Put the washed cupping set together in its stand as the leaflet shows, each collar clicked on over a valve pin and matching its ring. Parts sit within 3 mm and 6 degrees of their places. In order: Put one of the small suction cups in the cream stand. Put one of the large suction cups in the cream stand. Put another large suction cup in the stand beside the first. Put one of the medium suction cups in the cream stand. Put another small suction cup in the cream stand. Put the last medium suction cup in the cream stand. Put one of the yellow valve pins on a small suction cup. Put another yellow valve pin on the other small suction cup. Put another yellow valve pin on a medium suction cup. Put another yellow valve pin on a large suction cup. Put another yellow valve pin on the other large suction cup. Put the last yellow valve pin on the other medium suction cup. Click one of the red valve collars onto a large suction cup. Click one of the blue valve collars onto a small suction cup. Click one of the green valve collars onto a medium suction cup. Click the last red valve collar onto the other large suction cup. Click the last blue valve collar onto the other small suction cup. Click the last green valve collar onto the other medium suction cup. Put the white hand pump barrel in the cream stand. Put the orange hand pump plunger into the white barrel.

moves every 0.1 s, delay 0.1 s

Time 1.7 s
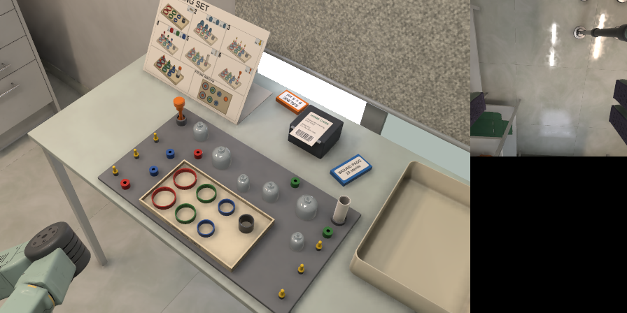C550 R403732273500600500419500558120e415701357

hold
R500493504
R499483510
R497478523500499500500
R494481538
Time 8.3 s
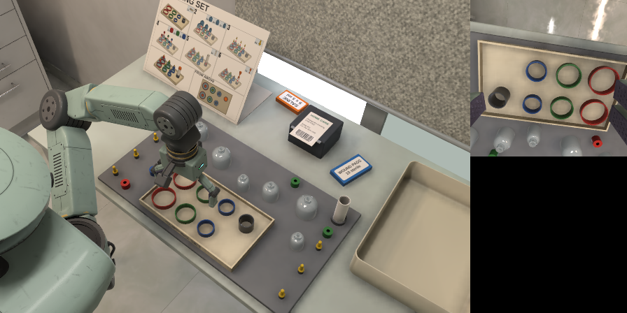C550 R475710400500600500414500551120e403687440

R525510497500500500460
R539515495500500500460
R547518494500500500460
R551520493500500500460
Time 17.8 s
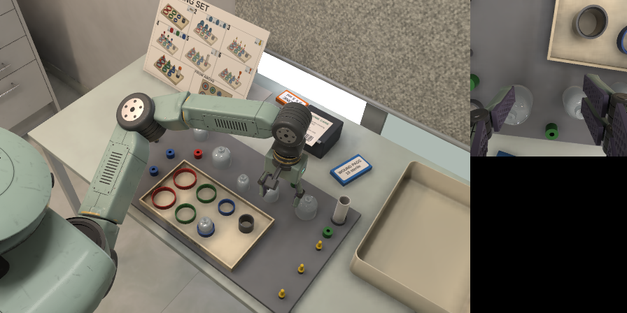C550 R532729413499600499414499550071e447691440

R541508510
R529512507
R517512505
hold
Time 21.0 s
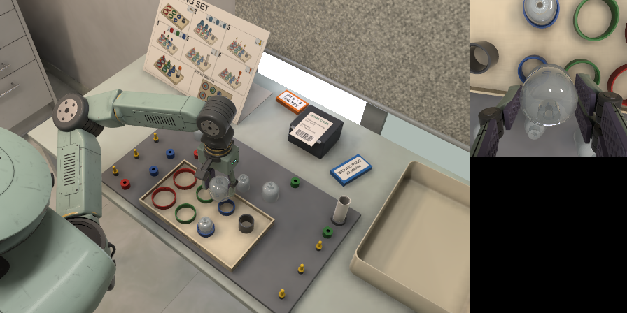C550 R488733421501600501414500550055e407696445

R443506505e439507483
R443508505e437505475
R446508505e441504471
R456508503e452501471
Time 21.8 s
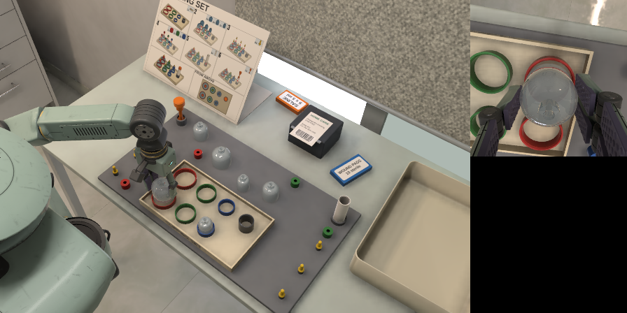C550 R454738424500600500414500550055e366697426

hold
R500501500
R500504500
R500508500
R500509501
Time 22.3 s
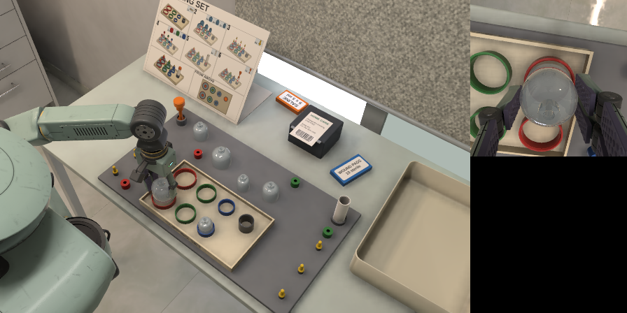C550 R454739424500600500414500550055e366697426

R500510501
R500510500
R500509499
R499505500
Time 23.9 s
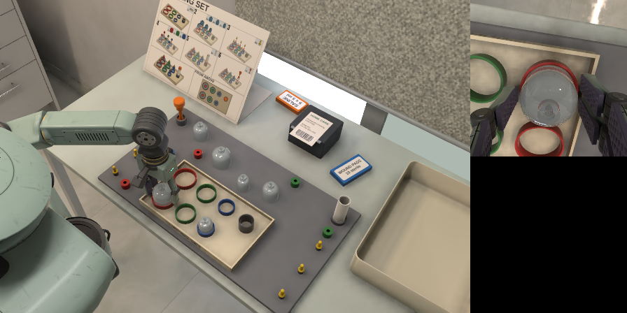C550 R454744424500600500414500550065e365700427

R501484502
R507473506500500500506
R519469516
R530474527
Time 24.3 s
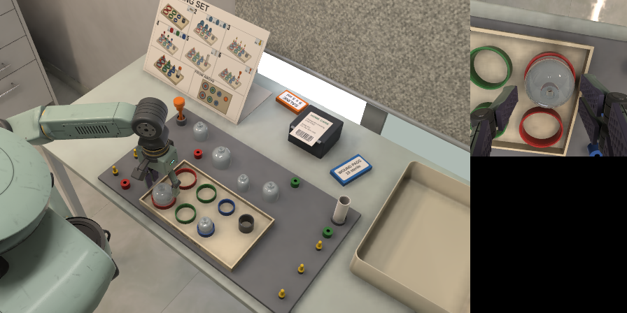C550 R456736426500600500414500550067e367697427

R538487535e538486518
R542498538e541491519
R544502539e542495519
R545503540e543498518
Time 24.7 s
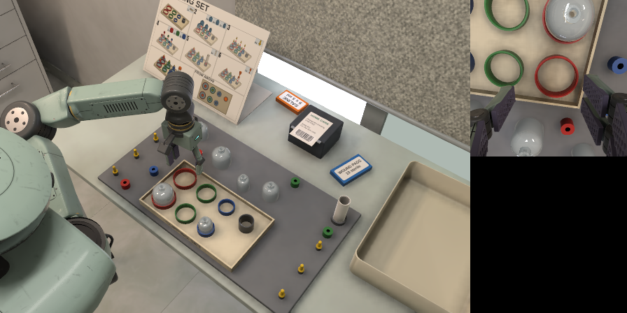C550 R471731440499600499414500550071e382692434

R544503539
R539504535
R529506526
R519507517
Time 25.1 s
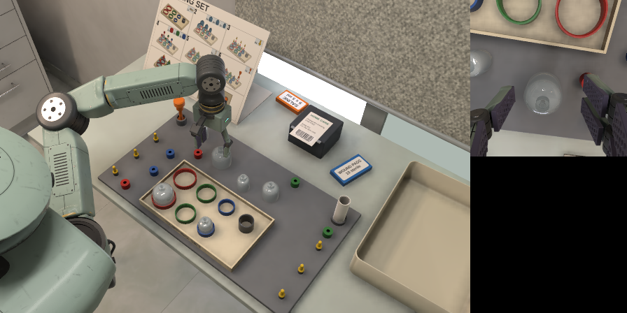C550 R488732456499600499414500550071e400691441

R508504508
hold
hold
hold
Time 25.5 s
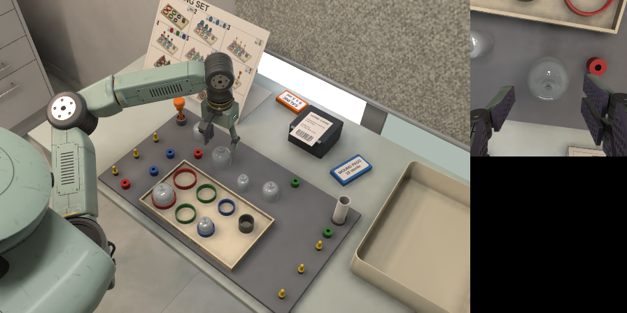C550 R491734459500600500414500550071e405692443

R500509500
R500518500
R500524500
R500525500
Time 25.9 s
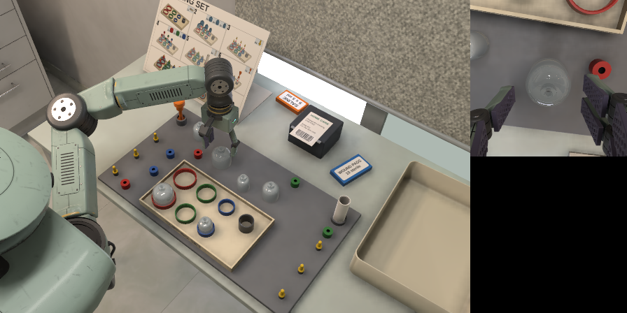C550 R491739459500600500414500550071e404694443

R500521500
R500516500500500500479
R500509500
R500504500
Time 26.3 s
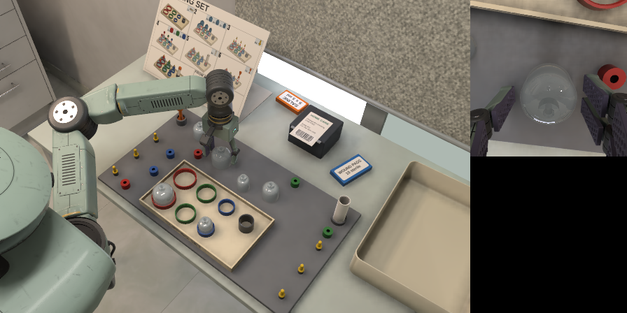C550 R491747459500600500414500550069e403698445

hold
hold
hold
hold
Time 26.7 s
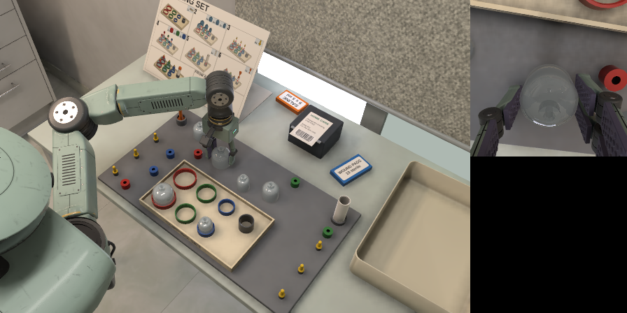C550 R491747459500600500414500550055e403699445

hold
R499490499
R496480497
R487473491
R477474483
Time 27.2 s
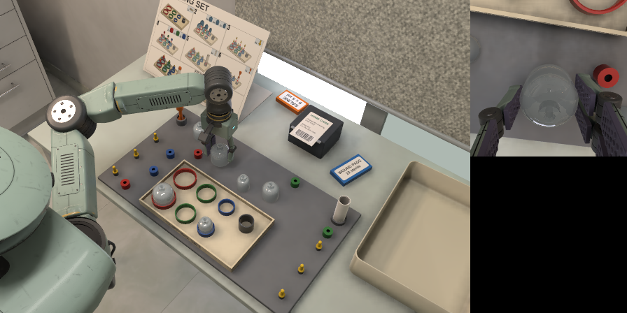C550 R490742458500600500414500550055e402697444

R468482477
R464493473
R463501472e462498485
R466504475
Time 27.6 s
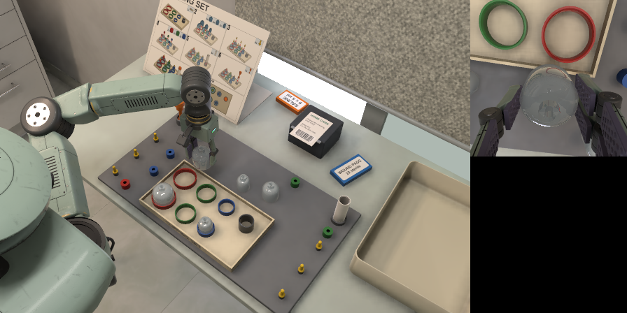C550 R477736448500600501414500550055e391694439

R473505480
R481506486
R490505492
hold
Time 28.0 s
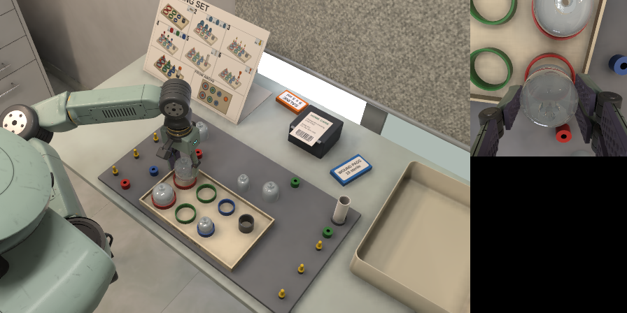C550 R467738440500600501414500550055e379695434

hold
hold
R500504500
R500508500
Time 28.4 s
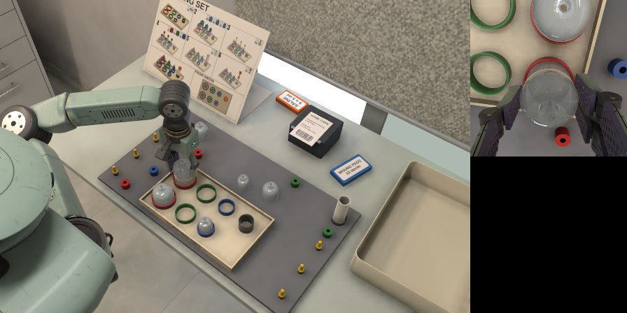C550 R466738440500600500414500550055e378695434

R500510500
R500509500
R500510500
R500510500
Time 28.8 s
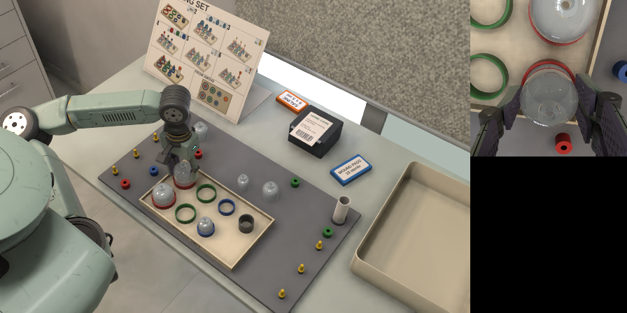C550 R466742440500600500414500550055e378697434

R500506500
hold
hold
R500501500500500500511
hold
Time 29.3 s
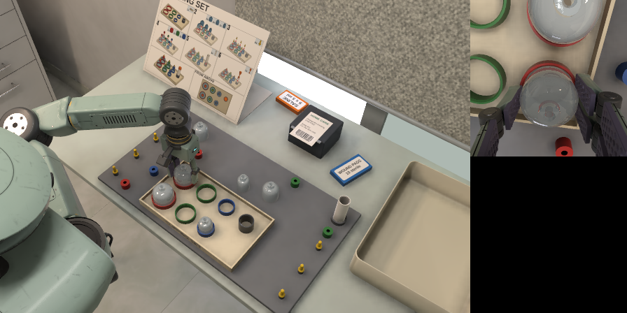C550 R466744440500600500414500550055e378698435

hold
hold
R500493500
R500480501
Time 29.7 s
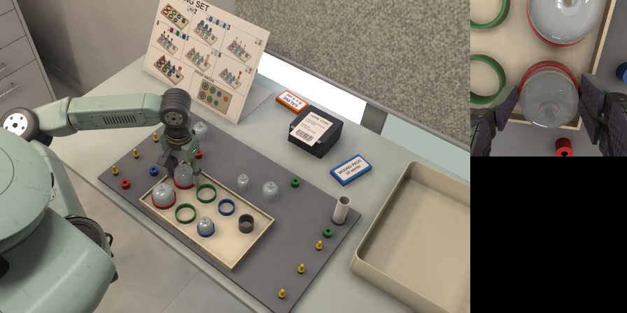C550 R466744440500600500414500550066e378698435

R502466506
R503457515
R506463528500500500495
R509484543e517495506
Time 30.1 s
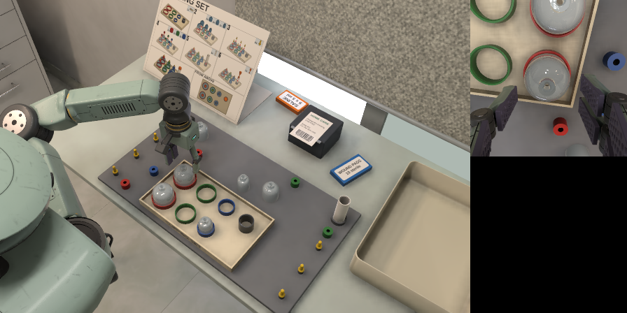C550 R467732443500600500414500550066e380693434

R511501553e519502510
R511509558e521507512
R511511556e522509513
R511512555e524509512
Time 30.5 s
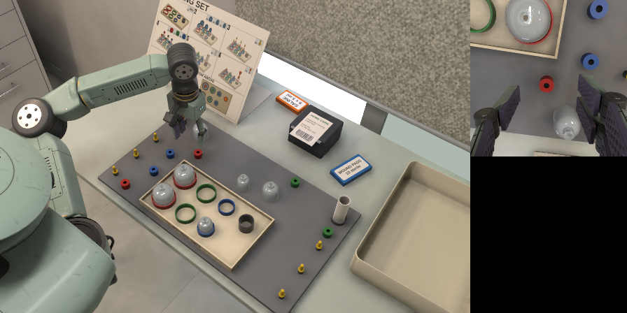C550 R471729463500600499414500550061e388693438

R509512547
R507513536
R504510521
R501505510
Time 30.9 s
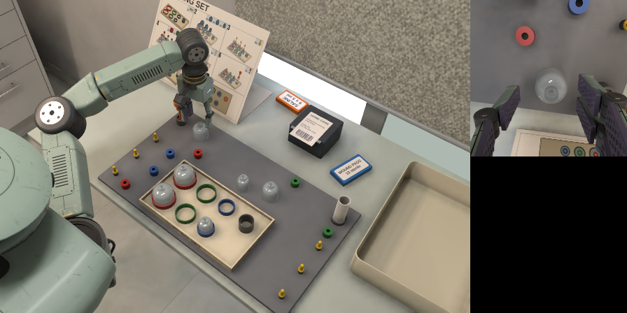C550 R475733482500600499414500550061e397696443

hold
R500500500
hold
R500504499
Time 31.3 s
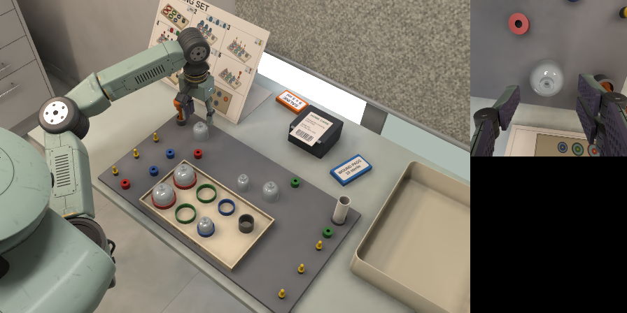C550 R475735485500600500414500550061e398697443

R501512498
R501520498
R501524499
R500523500
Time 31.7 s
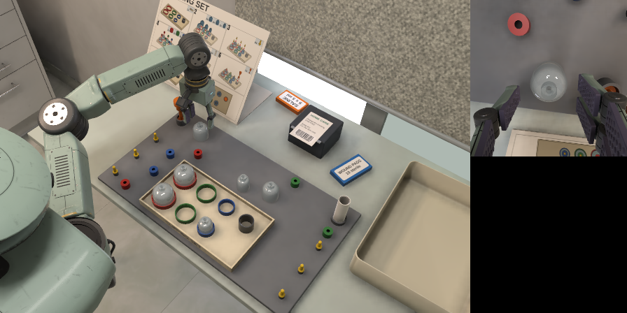C550 R475739484500600500414500550061e397699443

R500517500
R499511500500500500479
R500506500
hold
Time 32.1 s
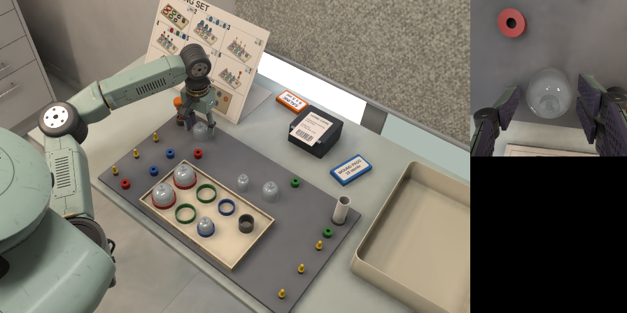C550 R475747484500600500414500550060e396703444

hold
R500500500
hold
hold
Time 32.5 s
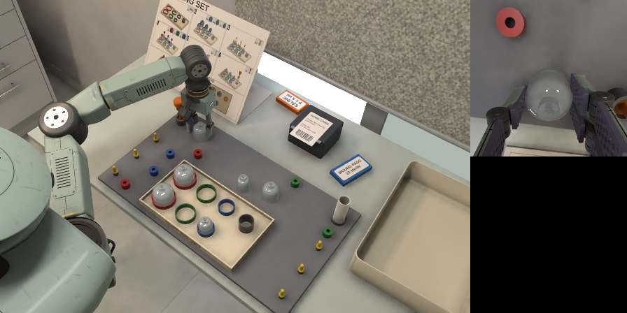C550 R475747484500600500414500550045e396703444

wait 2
R500487498
R501474492500501500500
R502469476500502500500
R504473460500502500500
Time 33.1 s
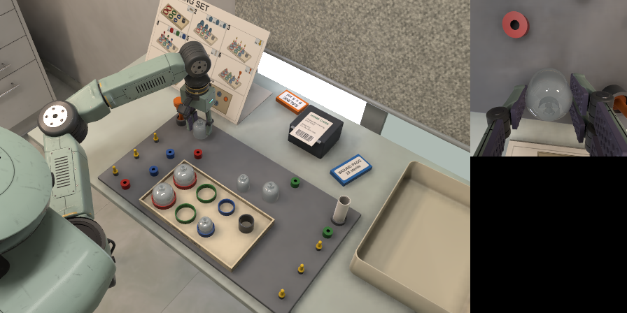C550 R475742483500600500414500551045e396701444

R505480450500502500500
R506484444499503500500
R506487442499503500500
R506487443499503500500
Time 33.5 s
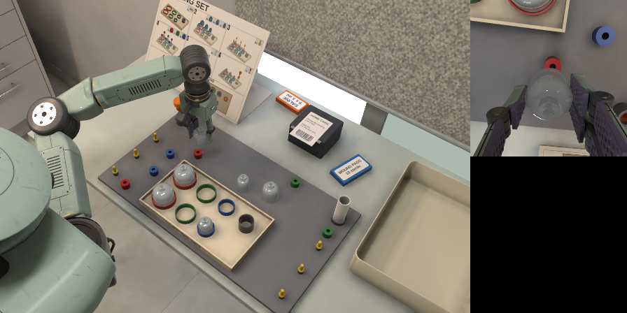C550 R478733464500600501416500554045e393695441

R506487442
R506490444498502500500e503486495
R506503449498502500500e504490497
R505517458499502500500
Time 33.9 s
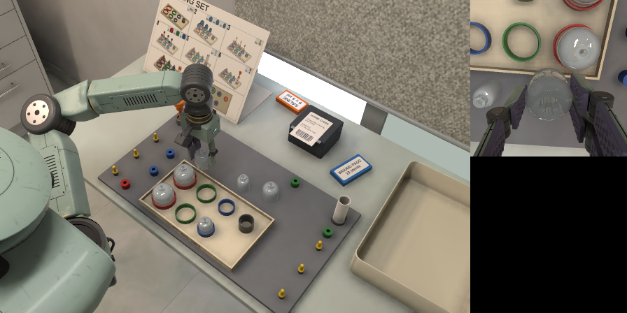C550 R480728440500600501417500556045e393689438

R503527473
R501527489
R500517497
R500507500499500500500
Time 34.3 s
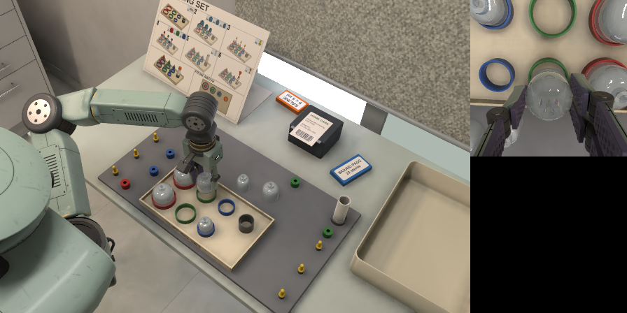C550 R482737428500600501418500558045e393690439

hold
hold
R500504500
R500508500
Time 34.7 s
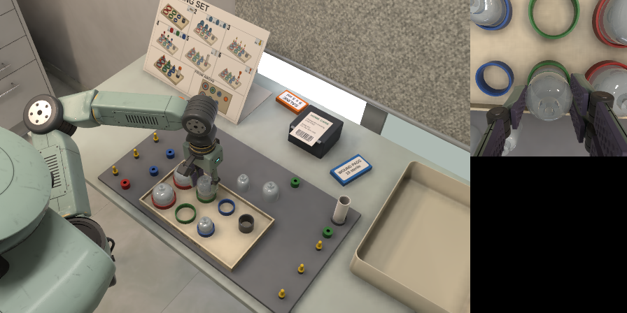C550 R482738428500600500418500558045e393692439

R500510500
R500509500
R500509500
R500509500
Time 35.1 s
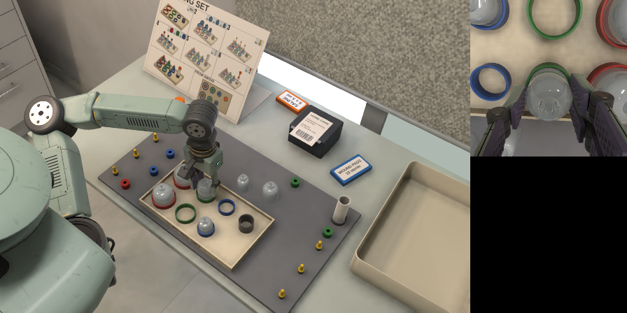C550 R482742428500600500418500558045e393693440

R500506500
hold
hold
R500501500500500500510
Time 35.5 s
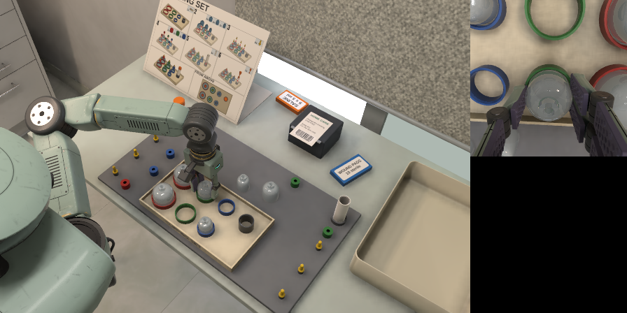C550 R482744428500600500419500558045e393694440

hold
hold
hold
hold
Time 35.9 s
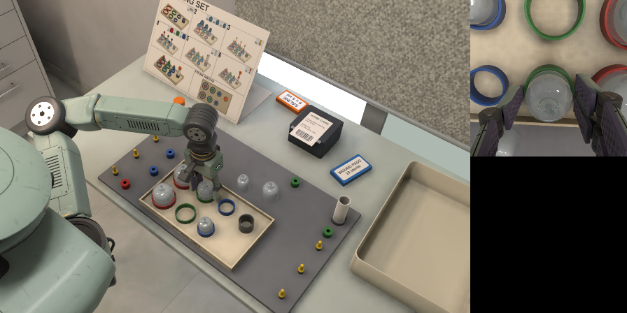C550 R482744428500600500419500558055e393694440

hold
R500494501
R501484501
R504472501
R510462503
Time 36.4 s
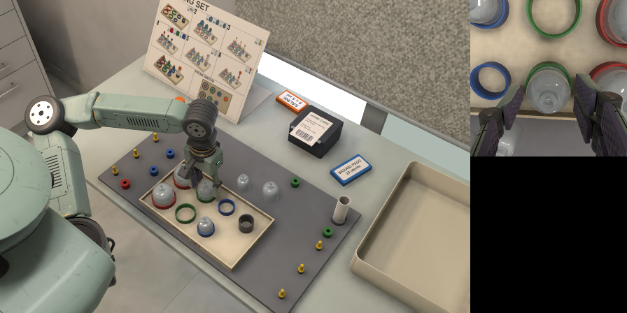C550 R482740428500600500418500558055e393693440

R521468506500500500496
R534484511e534486502
R542502514
R544510514
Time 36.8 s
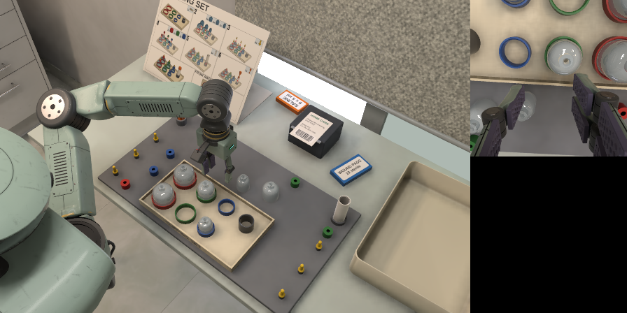C550 R492730432500600500418500558051e402687440

R537514512
R526514509
R515511505
hold
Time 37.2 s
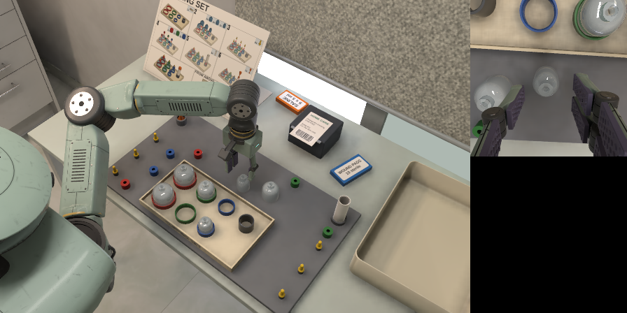C550 R506735436500600500418500558051e416688443

hold
hold
hold
R500508500
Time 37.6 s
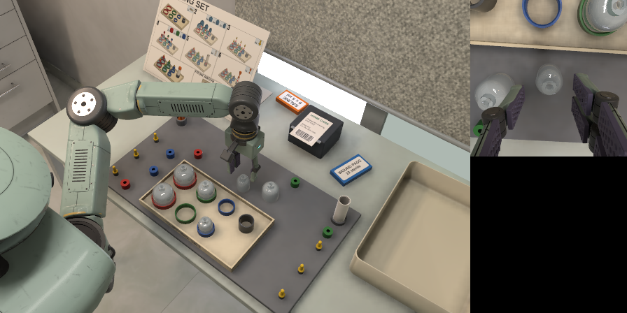C550 R507736436500600500418500558051e417689443

R500515500
R500521500
R500522500
R500520500
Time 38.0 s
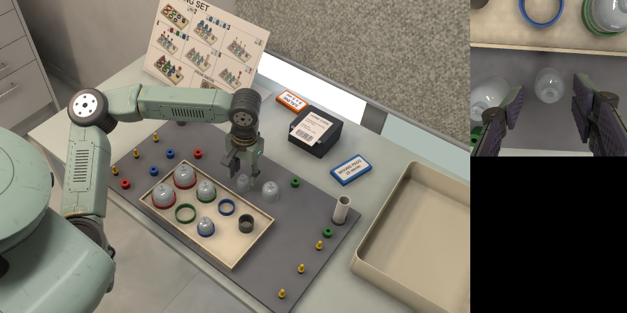C550 R507742436500600500418500558051e417691444

R500513500500500500479
R500508500
hold
R500501500
